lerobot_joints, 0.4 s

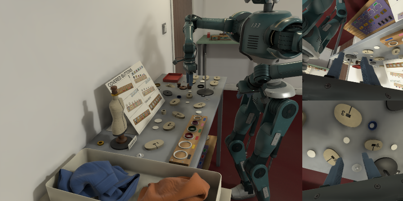R joints 99 41 -116 115 -93 68 -106, 395 -154 127, 1 1 -100, -1 -100 -1, 43. L joints 92 99 -112 134 -61 58 -75, 253 235 179, -5 -69 -72, 100 -7 -1, 38. Torso joints 479. Base. Camera 819 1237 661, -12 -91 -40, -98 16 -8
{"right_j1.pos": 98.9, "right_j2.pos": 40.7, "right_j3.pos": -116.0, "right_j4.pos": 115.4, "right_j5.pos": -92.7, "right_j6.pos": 68.4, "right_j7.pos": -106.0, "right_grip.pos": 39, "left_j1.pos": 91.8, "left_j2.pos": 98.7, "left_j3.pos": -111.8, "left_j4.pos": 134.0, "left_j5.pos": -60.6, "left_j6.pos": 57.5, "left_j7.pos": -74.9, "left_grip.pos": 34, "t1.pos": 479.3, "forward.pos": 0.0, "left.pos": 0.0, "turn_left.pos": 0.0}

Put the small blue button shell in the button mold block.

{"right_j1.pos": 94.3, "right_j2.pos": 45.9, "right_j3.pos": -120.3, "right_j4.pos": 104.3, "right_j5.pos": -94.1, "right_j6.pos": 62.6, "right_j7.pos": -127.3, "right_grip.pos": 39, "left_j1.pos": 91.9, "left_j2.pos": 98.7, "left_j3.pos": -111.7, "left_j4.pos": 134.0, "left_j5.pos": -60.6, "left_j6.pos": 57.6, "left_j7.pos": -74.9, "left_grip.pos": 34, "t1.pos": 479.0, "forward.pos": 0.0, "left.pos": 0.1, "turn_left.pos": 0.0}
